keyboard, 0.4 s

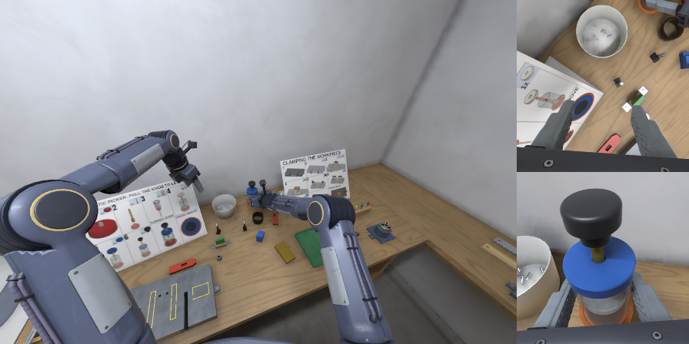R -31 651 679, -48 50 72, 84 0 55, 56. L -256 447 524, 14 97 22, 86 0 -52, 60. Base. Camera 748, 0 59 81, 100 0 0

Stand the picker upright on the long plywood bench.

R> d5 f31 w1 x8
